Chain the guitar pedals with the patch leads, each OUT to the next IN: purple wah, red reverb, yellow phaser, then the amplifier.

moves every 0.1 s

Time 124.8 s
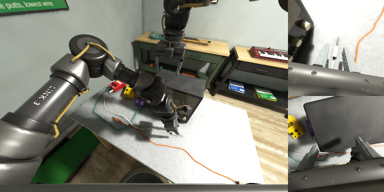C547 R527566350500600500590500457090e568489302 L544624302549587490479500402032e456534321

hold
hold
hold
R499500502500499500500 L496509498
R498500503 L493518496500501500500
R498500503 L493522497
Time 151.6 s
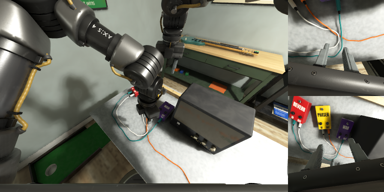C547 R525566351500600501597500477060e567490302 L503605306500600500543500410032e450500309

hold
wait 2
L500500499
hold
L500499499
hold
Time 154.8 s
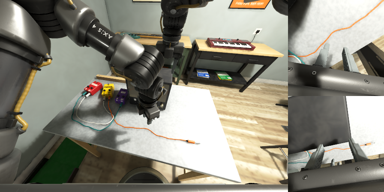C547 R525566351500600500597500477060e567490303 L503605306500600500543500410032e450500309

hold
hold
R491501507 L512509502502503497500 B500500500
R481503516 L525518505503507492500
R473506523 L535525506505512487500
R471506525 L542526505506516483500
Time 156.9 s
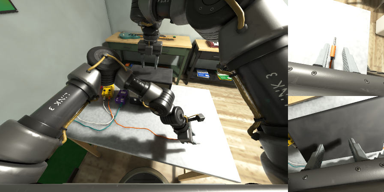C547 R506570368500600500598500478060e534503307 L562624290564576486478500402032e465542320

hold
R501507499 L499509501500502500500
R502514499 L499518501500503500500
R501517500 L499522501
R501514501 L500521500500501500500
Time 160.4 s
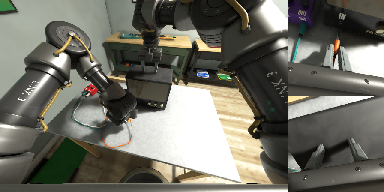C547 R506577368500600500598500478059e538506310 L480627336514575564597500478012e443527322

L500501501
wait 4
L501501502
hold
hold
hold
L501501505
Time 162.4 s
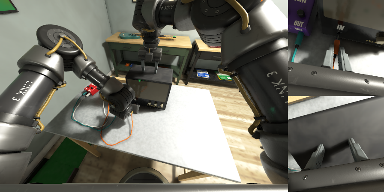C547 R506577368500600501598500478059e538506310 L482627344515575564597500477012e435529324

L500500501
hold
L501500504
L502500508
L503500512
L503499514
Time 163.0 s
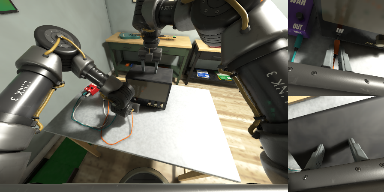C547 R507577368500600501598500478059e538506310 L482627346514576563597500477012e434529324

L503499516
L503499517
L504499518
L504499517503499499500
L503499514
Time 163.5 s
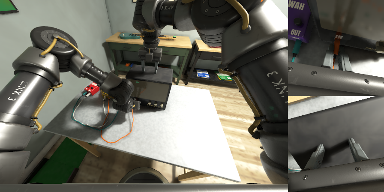C547 R507577368500600501598500478060e539506310 L483627350514577562597500477012e431530324

L503499513
L503499512
hold
L503499511
L502500507
L501500505
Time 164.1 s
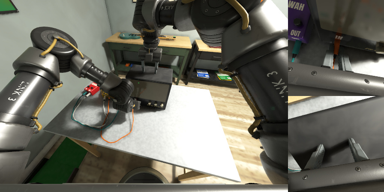C547 R507577368500600501598500478060e539506310 L483627350514577563597500478012e431530324

L501500502
L501500501
hold
R501510500
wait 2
L500500500
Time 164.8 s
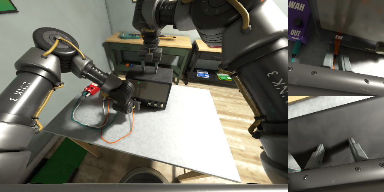C547 R507577368500600500598500478060e539506310 L483627349514576564598500478012e432531324

L500500498
hold
hold
L500500500
hold
hold
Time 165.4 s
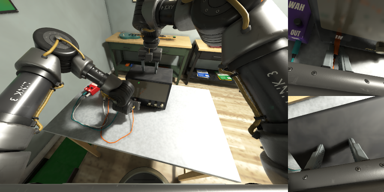C547 R507577368500600501598500478060e539506310 L483627349515575564597500478012e432531324

hold
L500500501
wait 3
R500508500 L500500501500500500513
R499499500500500504500
R497487499501500507500 L500499499
R493476495502500509500 L499489489
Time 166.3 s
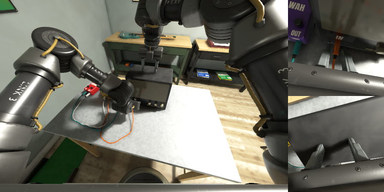C547 R506574367494600501597506478060e542504309 L483626348515576564597500478025e431530323

R491471489502500506500 L497478477500500500535
R497474483500501500500 L496473470
R505480480499500495500 L497474469
R508486482498500493500 L499479474
R507489485498500494500 L500484479
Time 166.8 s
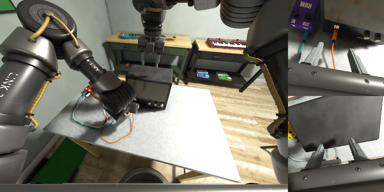C547 R506563359498600501597503478060e544495304 L481614335515575564597500477060e440517319

R504494491499500496500 L501492487
L500498495
hold
hold
hold
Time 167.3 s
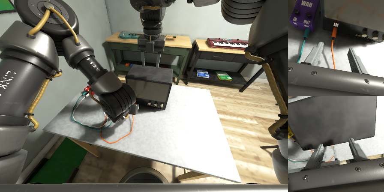C547 R507562357500600500598500478060e543494302 L481613333515576564597500478060e444514317

hold
L500499498
hold
hold
hold
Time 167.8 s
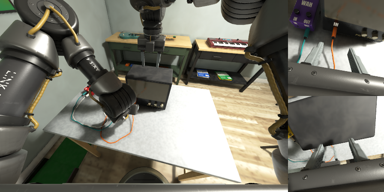C547 R507562357500600500598500478060e543494303 L481612332515576564597500478060e444513317

hold
hold
hold
hold
hold
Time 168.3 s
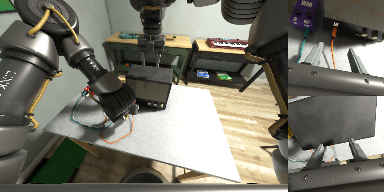C547 R507562357500600500598500478060e543494303 L481613332515576564597500478060e444513317

done
